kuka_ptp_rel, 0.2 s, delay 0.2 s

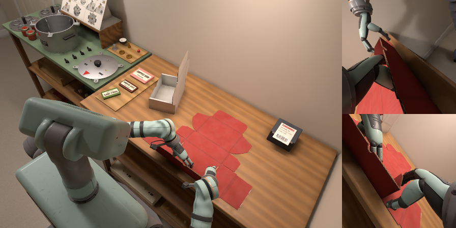R joints 8 12 -20 120 32 -88 37, 430 -122 51, 16 5 -99, 94 29 17, 56, tips 13 5 104, 17 73 105, 3 73 105. L joints 38 26 -43 91 84 -75 -24, 441 25 13, 15 -1 -99, -1 100 -1, 79, tips 12 6 104, 18 -85 103, 3 -85 105. Torso joints 325. Base. Camera -64 -301 1005, 52 42 -75, 65 -76 4

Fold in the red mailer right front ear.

R: PTP_REL {A1 -0.04, A2 -0.03, A3 0.05, A4 0.03, A5 -0.16, A6 0.09, A7 0.05}
R: GRIP(56.2)
L: GRIP(76.4)
L: SET_index({index_x -0.7, index_y 2.0, index_z 1.5})
